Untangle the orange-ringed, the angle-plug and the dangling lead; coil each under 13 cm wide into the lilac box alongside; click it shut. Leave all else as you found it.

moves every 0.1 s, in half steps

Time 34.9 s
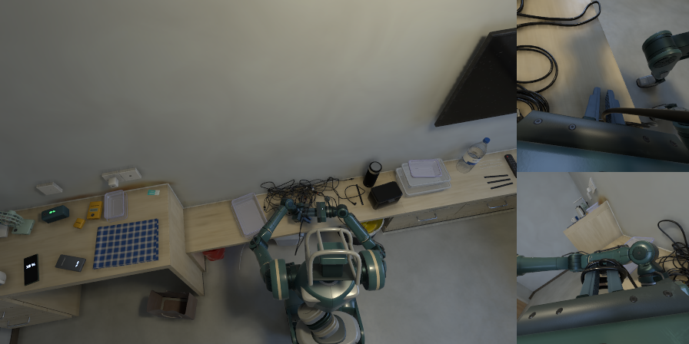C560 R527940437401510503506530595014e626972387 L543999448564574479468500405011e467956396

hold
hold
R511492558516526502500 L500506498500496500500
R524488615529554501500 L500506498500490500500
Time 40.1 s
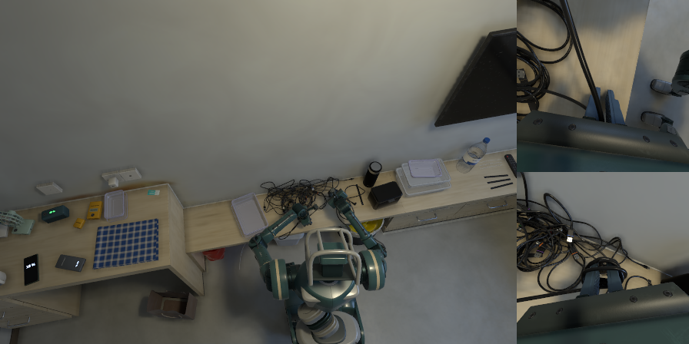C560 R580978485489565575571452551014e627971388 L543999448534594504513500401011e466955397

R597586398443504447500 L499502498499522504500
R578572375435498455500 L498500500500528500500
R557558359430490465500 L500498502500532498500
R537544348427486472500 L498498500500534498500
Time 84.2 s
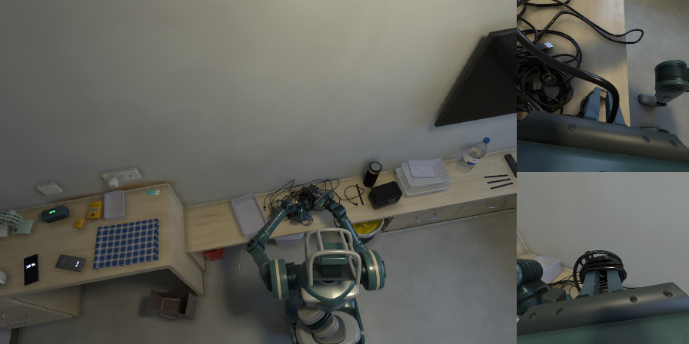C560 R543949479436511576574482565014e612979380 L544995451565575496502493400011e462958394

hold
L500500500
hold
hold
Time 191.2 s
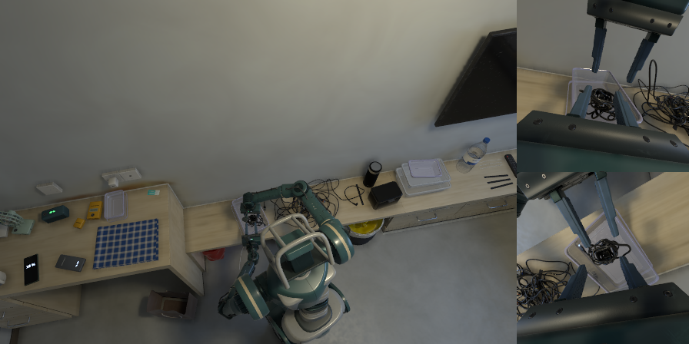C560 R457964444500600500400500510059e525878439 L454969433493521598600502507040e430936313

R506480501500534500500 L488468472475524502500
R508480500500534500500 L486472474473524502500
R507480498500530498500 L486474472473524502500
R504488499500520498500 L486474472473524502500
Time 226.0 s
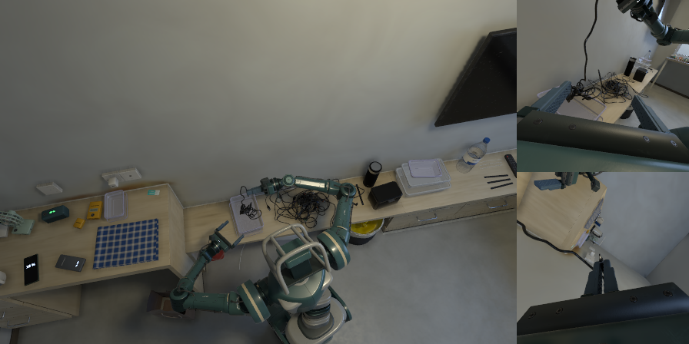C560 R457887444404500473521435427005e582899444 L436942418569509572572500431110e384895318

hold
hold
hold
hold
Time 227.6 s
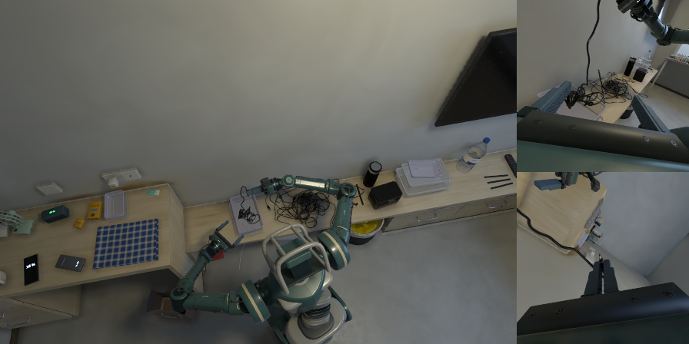C560 R457887444404500473521435427005e582899444 L436942418569509572572500431110e384895318

hold
L497494514530504520460
L495488528560508539460
R500500500 L496486534575508549460
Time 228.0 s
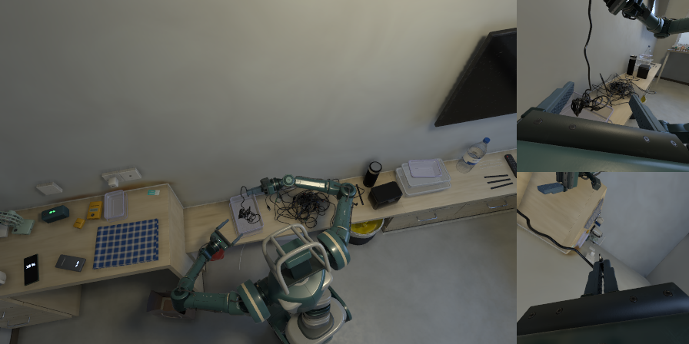C560 R457887444404500473521435427005e582899444 L436941421570504571568524431096e385899319

L498486534574508551500
L496486532574508551500e510530533
L496486532576508551500e511524538
L496486532577508549500e514526543
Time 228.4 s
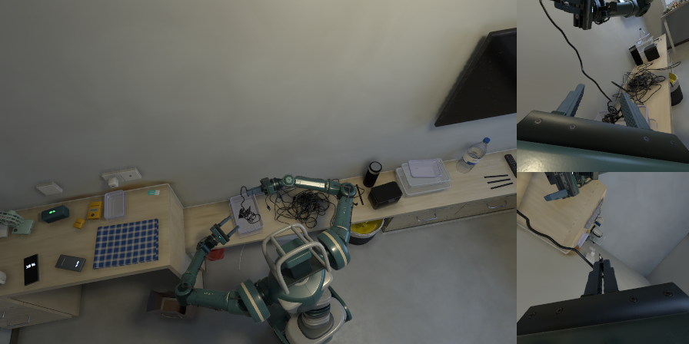C560 R457887444404500473521436427005e582899444 L435938427575493565546577456065e387905326

L498490533577508549500e516528543
L499488531577508549500e518522545
L499490531575506549500
L499490531575506549500
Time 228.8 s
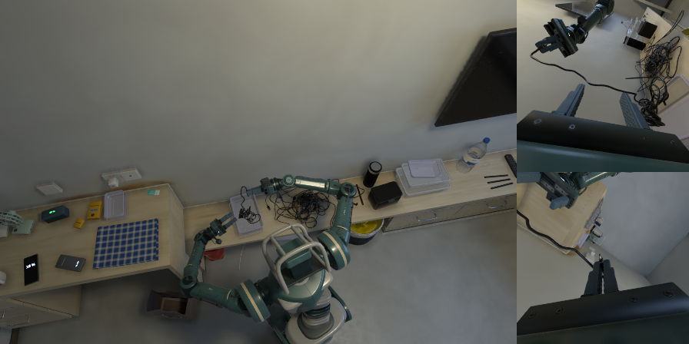C560 R457887444404500473521435427005e582899444 L435936434583488555511599505065e390910336

L501492531573508548500
L509492531560506541500
L522492530544504531500
L540492530525502516500e515496532
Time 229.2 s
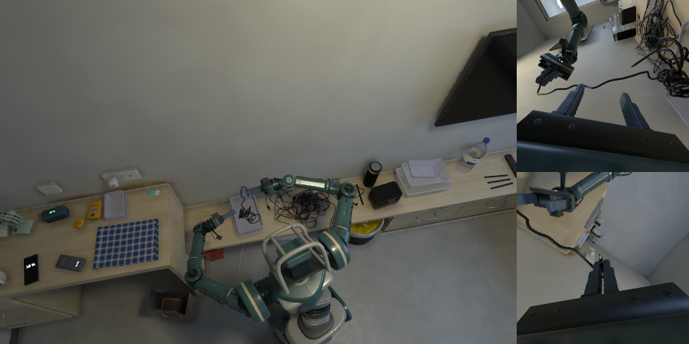C560 R457887444404500473521435427005e582899444 L437934440588491546484587547065e395913345

L554492532
L560494531
L555494528498500500460
L537498517500500500460
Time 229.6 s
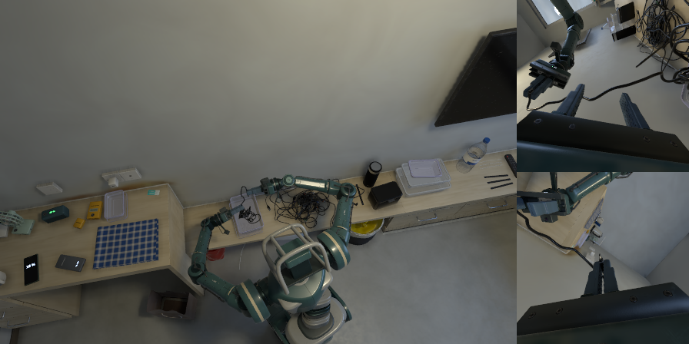C560 R457887444404500473521435427005e582899444 L448933447589491545483585550060e398913351

L513500507500500500460
L500500500500500500460
L500500500500500500460
L500500500500500500467
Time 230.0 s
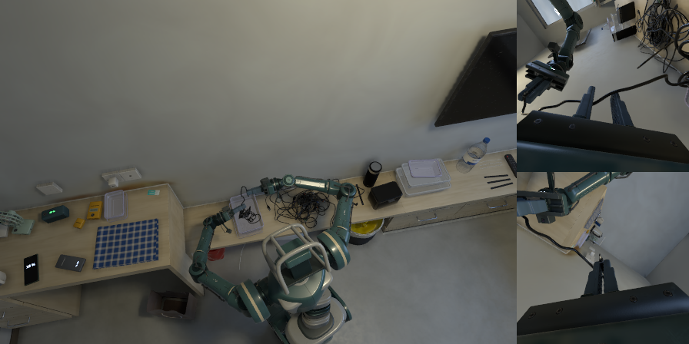C560 R457887444404500472521436427005e582899444 L450933447589491545483585551024e399913352

hold
hold
hold
hold
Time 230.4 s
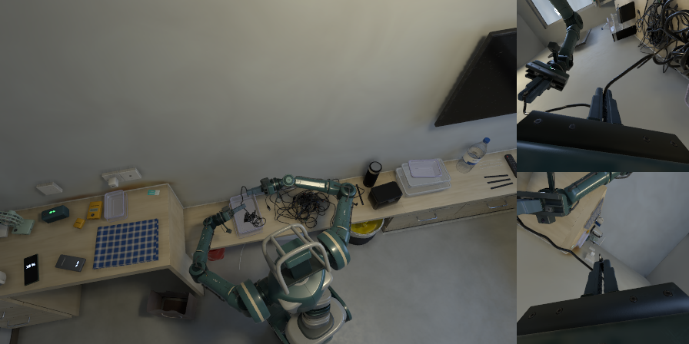C560 R457887444404500473521435427005e582899444 L450933447589491545483585551004e399913352

hold
hold
hold
hold
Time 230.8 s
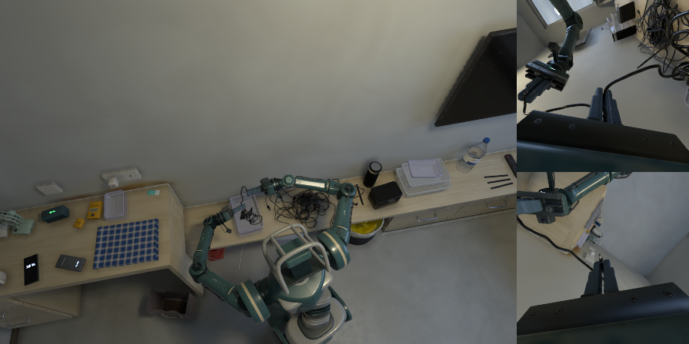C560 R457887444404500473521435427005e582899444 L450933447589491545483585551004e399913352

R490506500530500511500 L500498500471502483500
R480514499558500522500e471552499 L500498500443506464500
R474520498570502527500 L498498500430508456500
R473520500570504527500 L500498500430510456500
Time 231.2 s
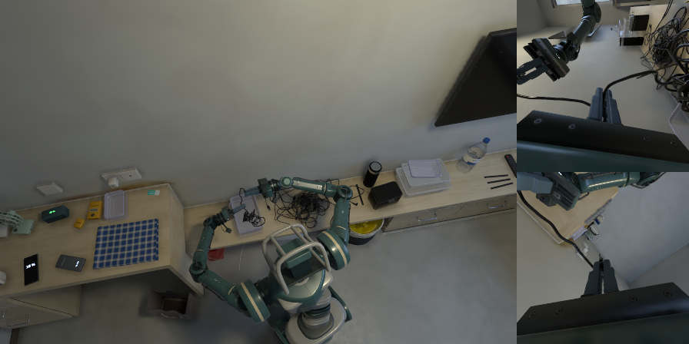C560 R453890443404498472527466410005e578907444 L450932447588488545502598521004e399912352

R473518500572504528500 L500496500430512456500e503488511
R473520500572502528500 L500496500429514454500
R476520498572504528500 L498496501430514456500
R474518498572506528500 L500498500430514456500
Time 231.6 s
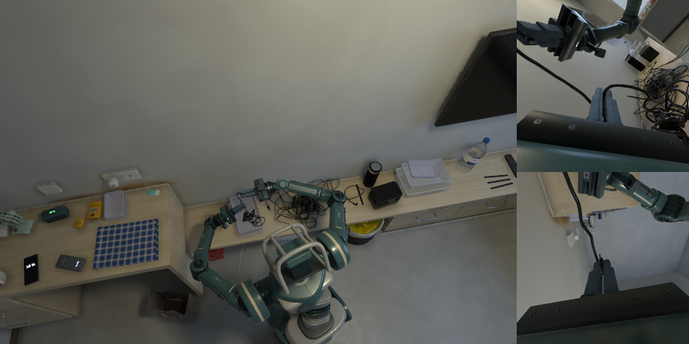C560 R448894443404493473526519405005e571918442 L449932447588483545533590471004e400911354

R474518498572506528500 L500498500430516456500
R474520498572506526500 L500496500430518456500e505492512
R473520500570508525500 L500496500432518457500
R474520498572508528500e463540481 L500496500430518456500
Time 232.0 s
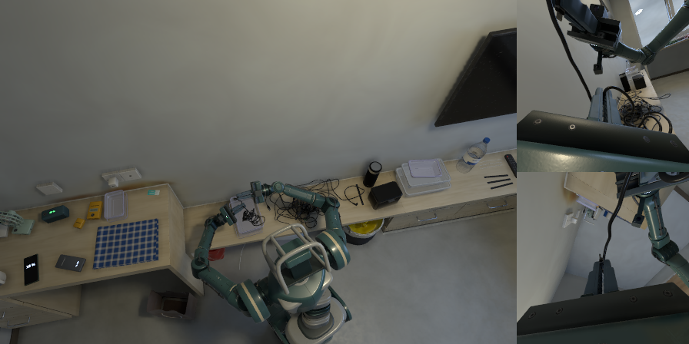C560 R442898443404489473513567427005e563928439 L449931447587477544549551430004e401910356

R474520498570508527500e464538477 L500498500432520457500
R476518498566508524500e464536477 L500496502436520458500
R485510501542506514500 L500496500459514474500
R496504501517504506500
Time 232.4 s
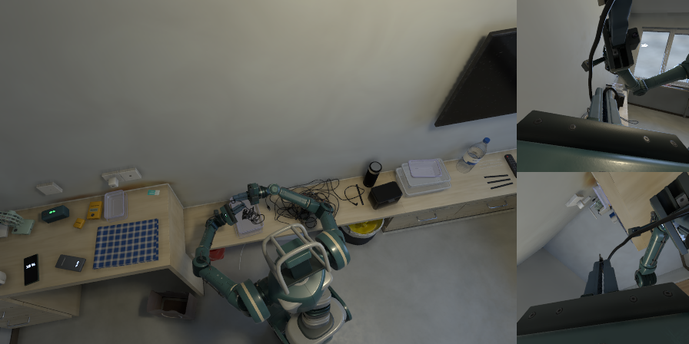C560 R438901443405486473497592462005e557935434 L449931448586473544547504412004e402909358

L500498500
hold
hold
hold
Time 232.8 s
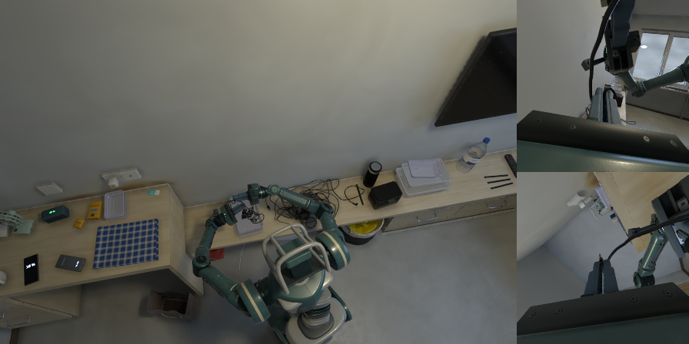C560 R438901443405486473496593463005e557935434 L449930448586473544546503411004e402909358

hold
R500504500536504511500 L500500500480506489500
R502506500573510520500 L500498500460512478500
R502508500588512525500 L500498500451516474500e502486507
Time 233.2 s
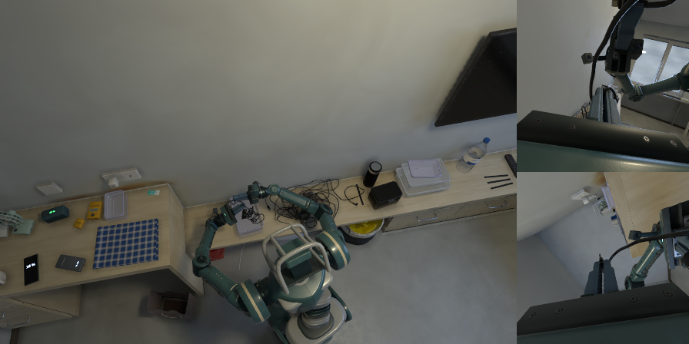C560 R438902443405486473489599487005e556937433 L449930448586473544542488410004e402909358

R502506499590512526500 L500498500451516474500
R500508500588512525500 L500498500450516476500
R502508500590514526500e492518484 L500498500450516476500
R502508500590514528500e492518484 L500498500451516474500
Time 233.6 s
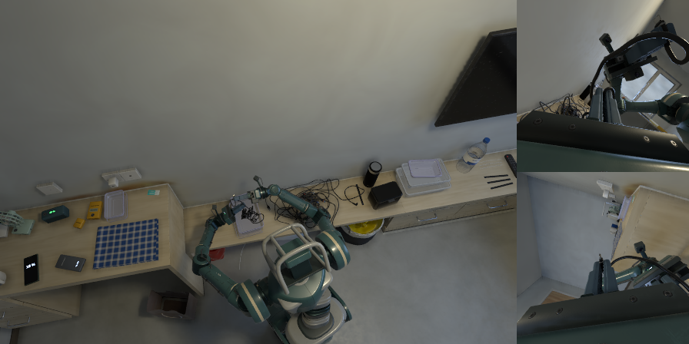C560 R438903443405486473475587543005e553942429 L449930448586473544529454416004e402906359

R502508499590512528500e492516484 L500498500451516474500
R502508500590512526500 L500498500451516474500
R502506500590514526500 L500496500451516474500
R502508500590514526500 L500500500450516476500
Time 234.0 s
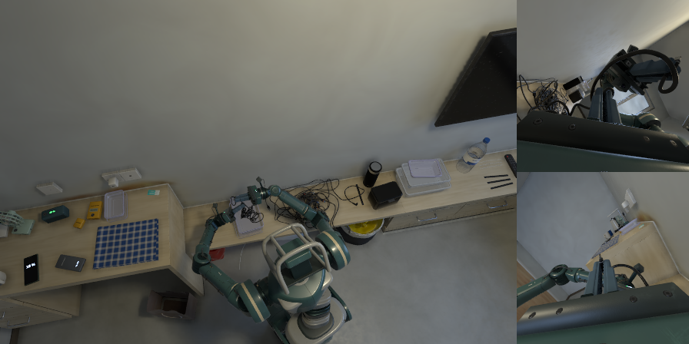C560 R439905443405486473470530591005e551945425 L449929448585472544506421439004e402904360

R502508500590514526500 L500498500450516476500
R502506500590514526500 L502498500449516473500
R502508499590512526500 L502498500449516473500
R502508500590512526500 L500498500451516474500
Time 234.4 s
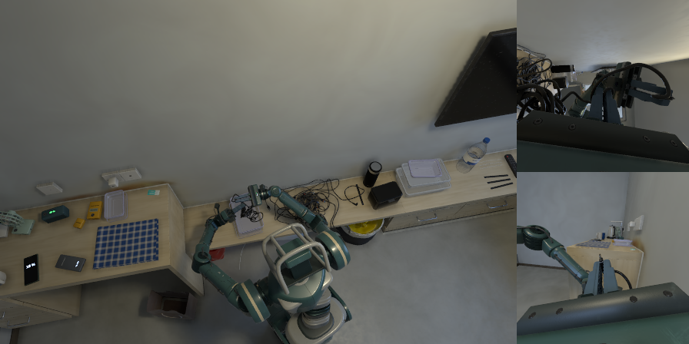C560 R439907443405486473480464591005e549948422 L449929448585473544485405472004e403903361

R502508500590512526500e494508490 L500498500453516474500
R502506500590514528500e496508491 L500498500451516474500
R502508500590514528500 L500498500451516474500
R502508500590514526500 L500498500450516476500
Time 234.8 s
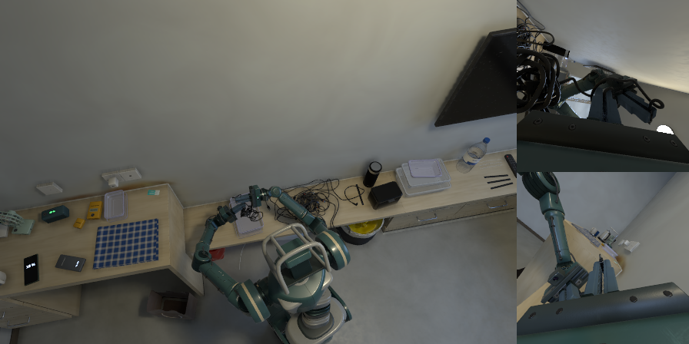C560 R440909443405486473499414551005e548950419 L449929448586472544466406508004e403901362

R502506500585512525500 L500498500454516477500
R502504500554508515500 L500498500471510485500
R500502500
R500500500504500501500 L500500500498500500500
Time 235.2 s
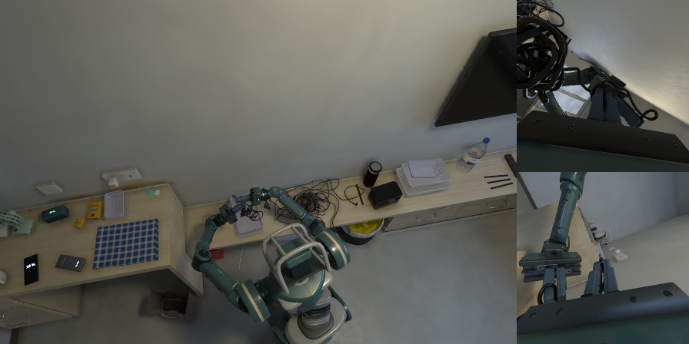C560 R440910444405486473511401513005e547951418 L449928448586472544457415531004e403901362

L500500500
hold
hold
hold
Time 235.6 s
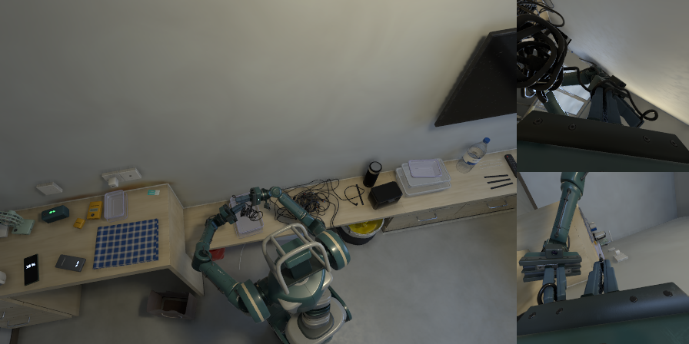C560 R440910444405486473511401512005e546951418 L449928448586473544457415531004e403901362

R511502472 L494492499
R521508445 L488482497
R525512440 L486468499
R520514451 L488462499
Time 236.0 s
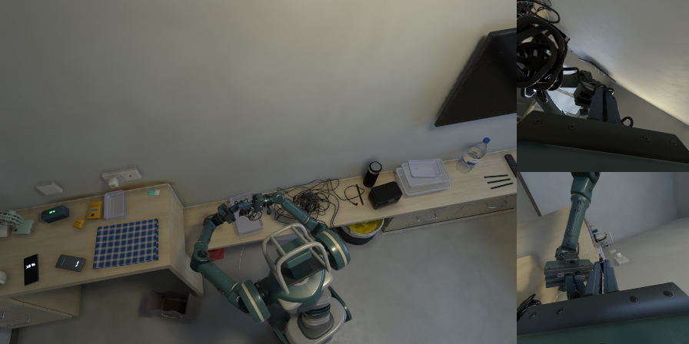C560 R443911435405486473511401512005e551955414 L447925447586473544457415531004e402898361

R516518467 L488458499
R512520482 L488456497
R508520500 L492454500
R505518512 L496456499
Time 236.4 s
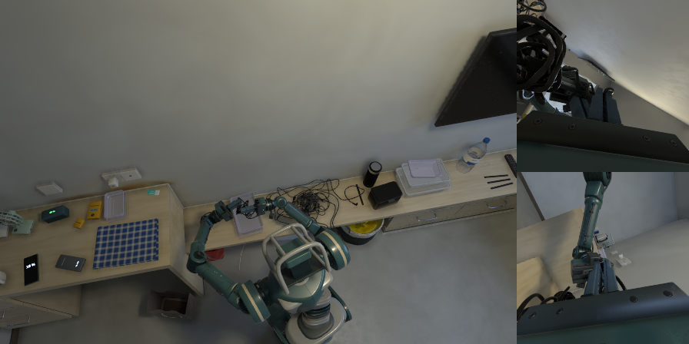C560 R446915431405486473511401512005e555957410 L445915447586473544457415531004e400893358

R499516522 L498460500
R495514530 L500466500
R495510521 L500478500
R499508512
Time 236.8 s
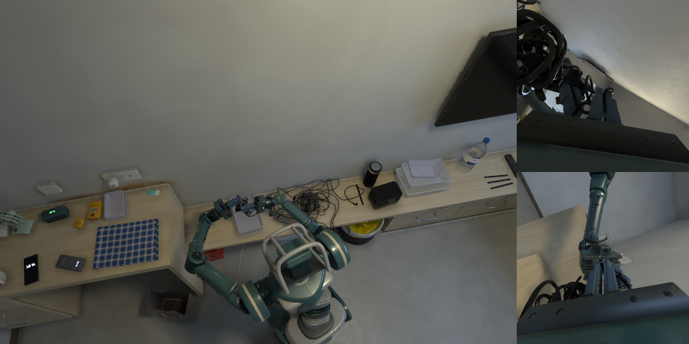C560 R446917435405485472512401512005e553957411 L445910447586473544458415531004e398889357

hold
R501508504499502498500
R499508504
hold
R500500500500500500500
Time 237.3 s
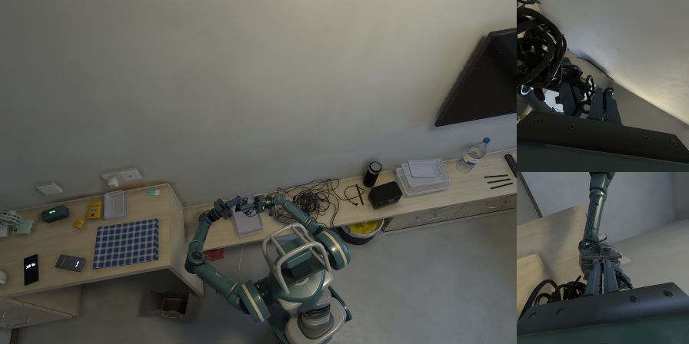C560 R446917435405485472512401512005e553957410 L445910447586473544458415531004e398889357

hold
hold
hold
R500504502499502498515
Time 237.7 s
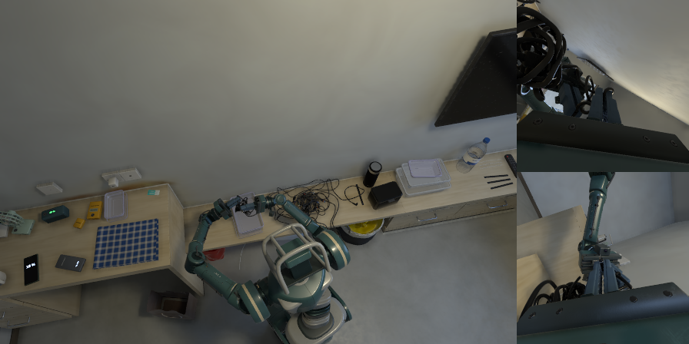C560 R446916435405484471513401511005e553957410 L445910447586473544458415531004e398889357

hold
hold
hold
R502500500
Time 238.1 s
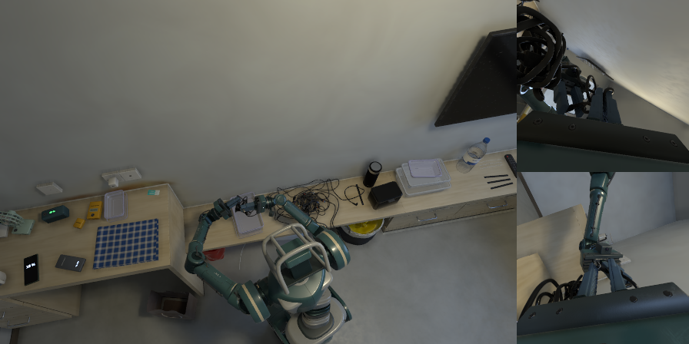C560 R446917435405485472512401512020e553957410 L445909447586473544457415531004e398889357

R532508512499500498500
R569516523497502497540
R577520523480506491540
R560518515457510483540
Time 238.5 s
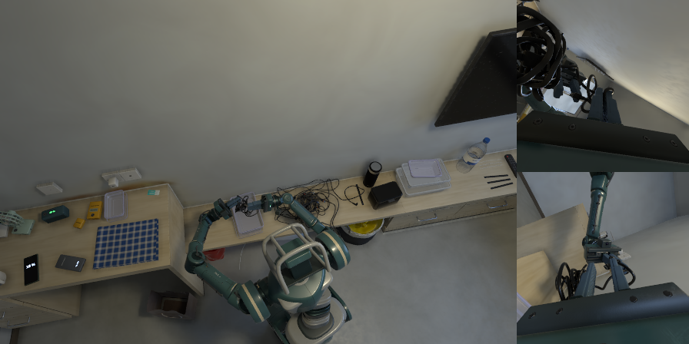C560 R457920439404486475509402517031e562958409 L445910447586473544457415531004e398889357

R546518507439512479540 L500500500
R538518503435514478540
R534518502434514476540
R534518502432516475540
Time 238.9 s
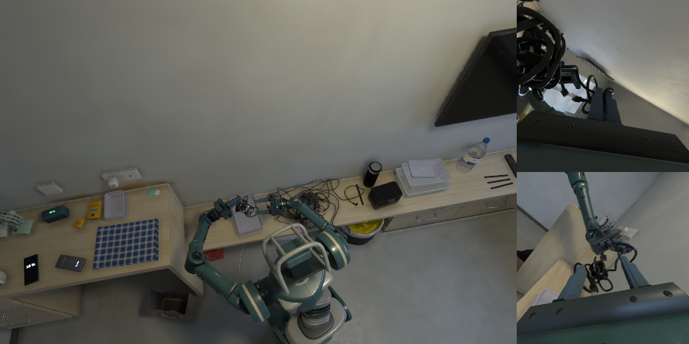C560 R465923440401494489499418558067e576958406 L445910447586473544457415531004e398889357

R537518501432516475540
R537520499432514475534
R537520501432514475500
R537522501432516475500
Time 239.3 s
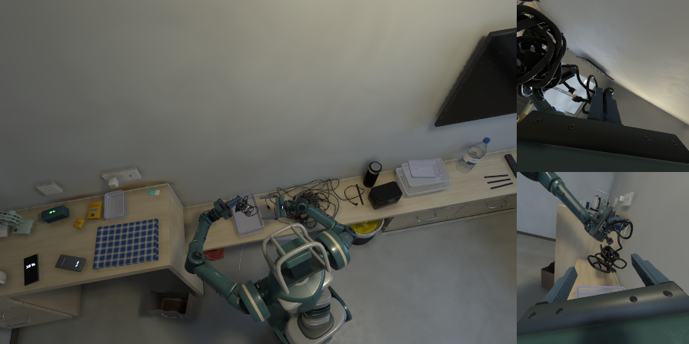C560 R473927440400509499495456589103e588954406 L445910447586473544457415531004e398889357

R537520499430516475500
R536520496432514475500
R525514498455510483500
R511506498479504493500
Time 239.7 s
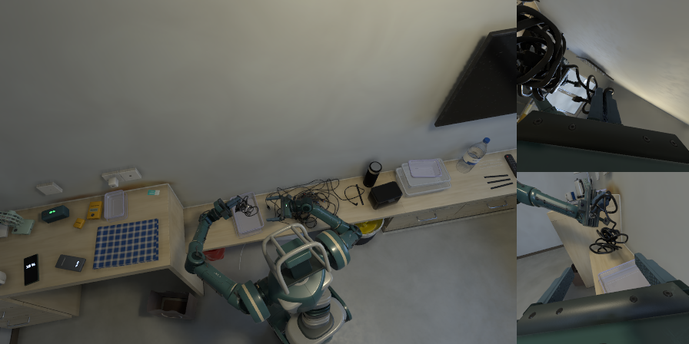C560 R480931439403525502502498600110e593950407 L445910447586473544457415531004e398889357

R502502500
hold
R498500501
R476506506502508511500
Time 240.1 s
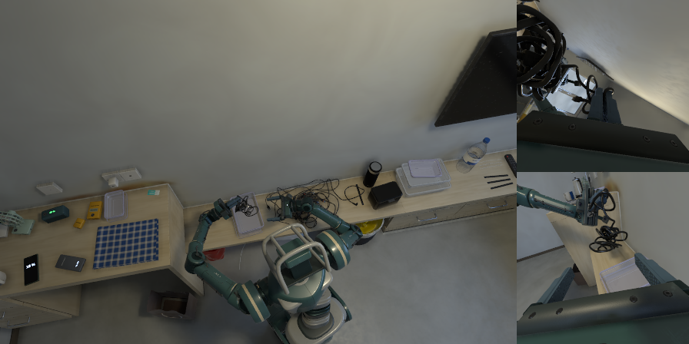C560 R480931439403526502502500600110e593950407 L445910447586473544457415531004e398889357

R447514516503518523500
R429518520502520527500
R427516519503518523500
R430510518503512515500
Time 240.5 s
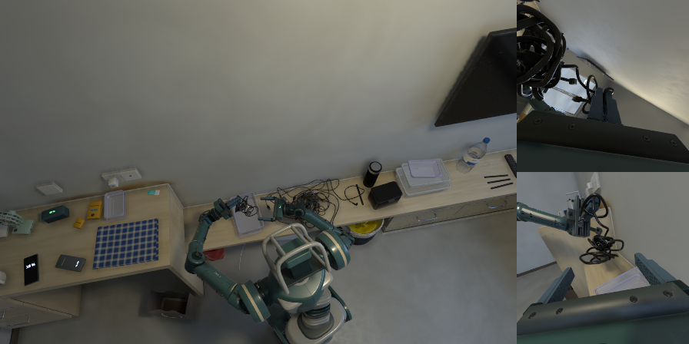C560 R467935443401509514514500599110e582959400 L445910447586473544457415531004e398889357

R431508514
R431506512
R430506510
R430504510
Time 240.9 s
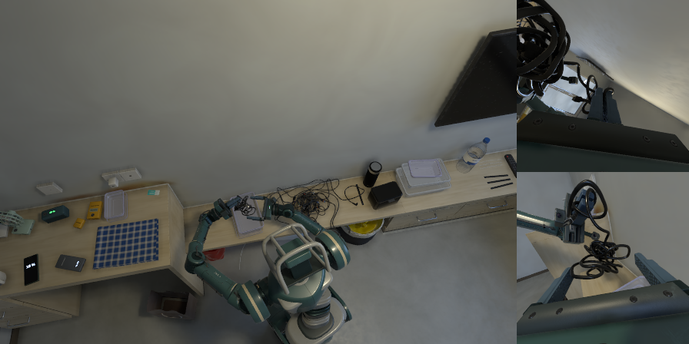C560 R453936446401507516516500599110e567961402 L445910447586473544457415531004e398889357

R432504510e432500508
R453502507e452500503
hold
hold
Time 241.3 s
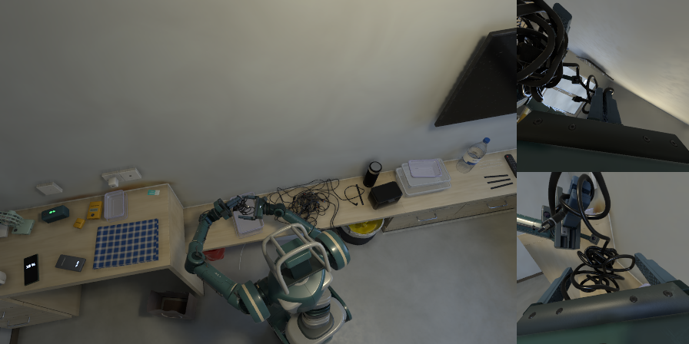C560 R443937447402507516516500599110e558961403 L445910447586473544457415531004e398889357

hold
hold
R489502502500500500480
R479502503500500500460
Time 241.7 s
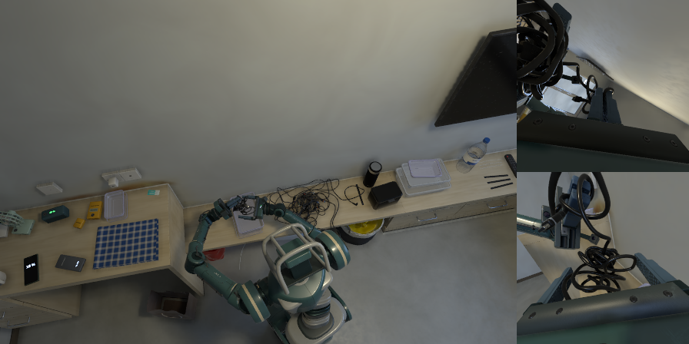C560 R443937448402507516516500599109e557961403 L445910447586473544457415531004e398889357

R481500502500500500460
R494500501500500500490
R500500500500500500490
R500500500500500500490
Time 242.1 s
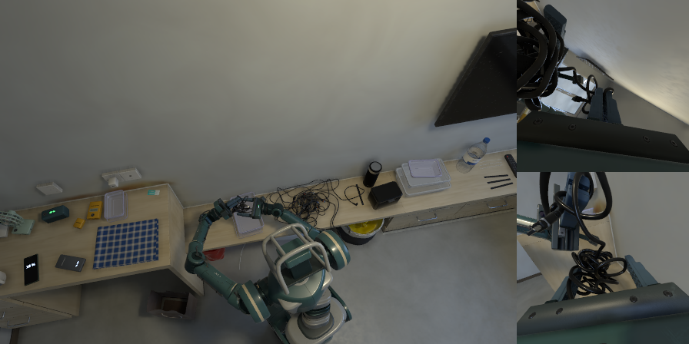C560 R440937448402507516516500599073e555961404 L445910447586473544457415531004e398889357

R500500500500500500490
R500500500500500500490
R500500500500500500490
R500500500500500500490
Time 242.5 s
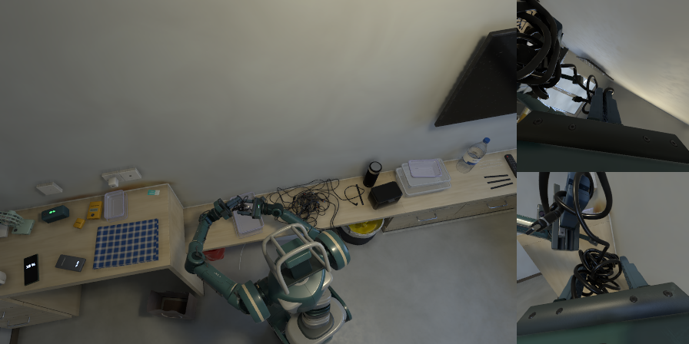C560 R440937448401507516516500599060e555961404 L445910447586473544457415531004e398889357

R500500500500500500490
R500500500500500500490
R500500500500500500490
R500500500500500500490
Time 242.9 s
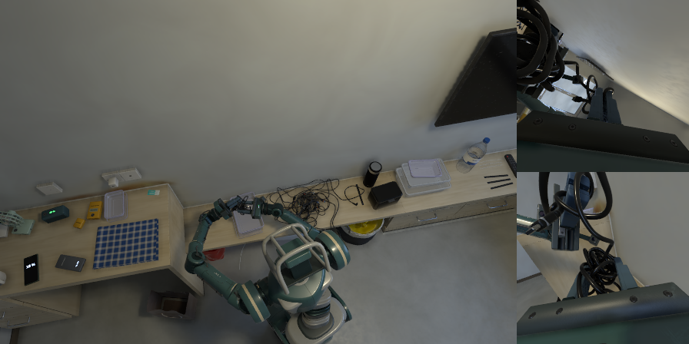C560 R440937448401507516516500599042e555961404 L445910447586473544457415531004e398889357

R502500500500500500490
R500500500500500500490
hold
R500500500500500500490
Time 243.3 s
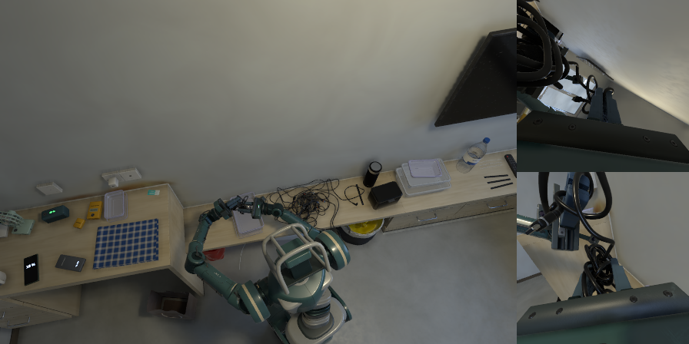C560 R440937448401507516516500599030e555961404 L445910447586473544457415531004e398889357

hold
R500500500500500500504
hold
R500500500
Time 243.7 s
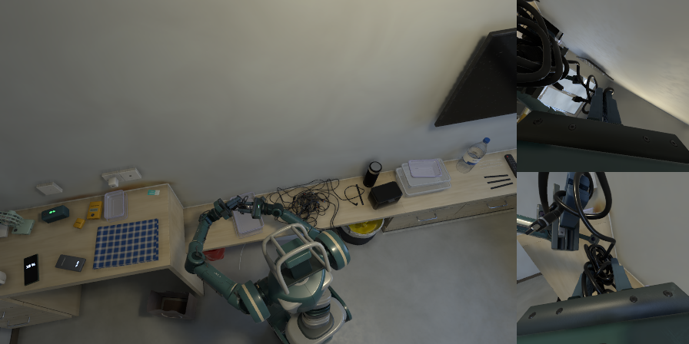C560 R440937448402507516516500599031e555961404 L445910447586473544457415531004e398889357

L498516500
L494534499
L490548498
L490548498
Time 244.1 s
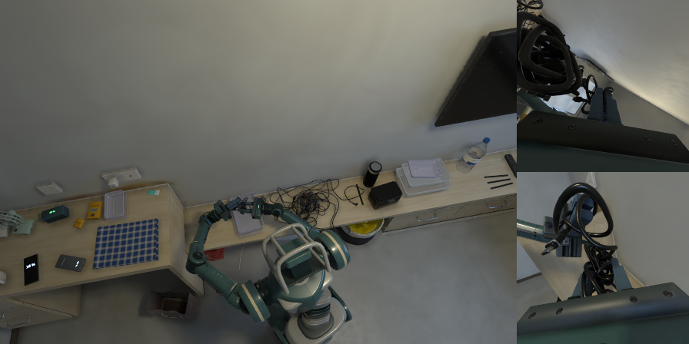C560 R440937448401507516516500599031e555961404 L444915447586473544457415531004e399893358

L492548498
L492546498500500500510
L494534499500500500508
hold
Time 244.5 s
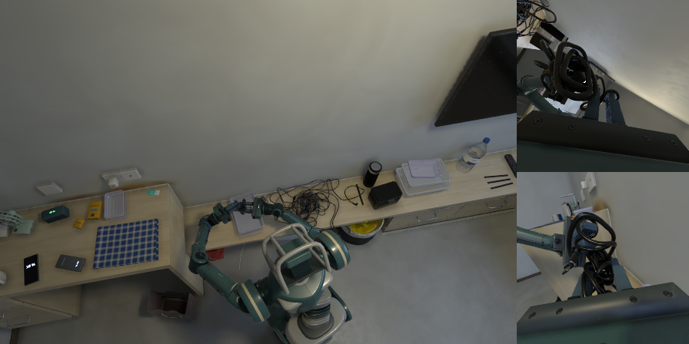C560 R441938448402508516516500599031e556961404 L442924446586472544457415530011e400899359

hold
hold
L504506501
hold
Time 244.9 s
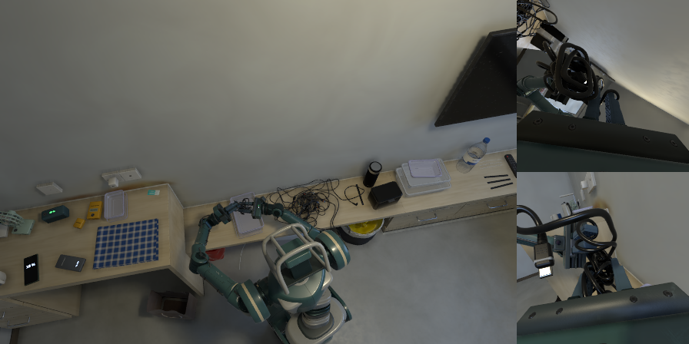C560 R441938448402508516516500599031e556961404 L442924446586472544457415530011e401899359

hold
hold
hold
hold
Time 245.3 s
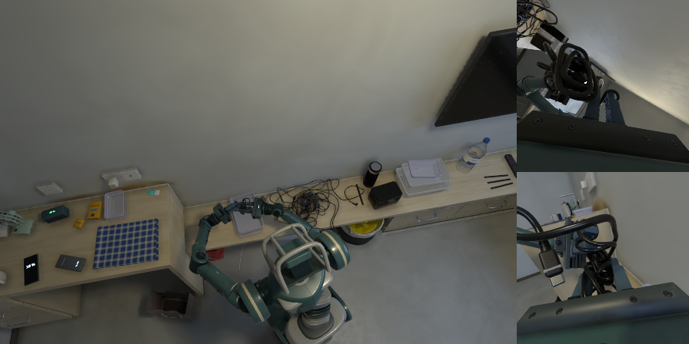C560 R441938448402508516516500599031e556961404 L442924446586472544457415530011e401899359

R497492497500500502490
R497492497500500502490
R497492497500500502490
R498492500501500502490
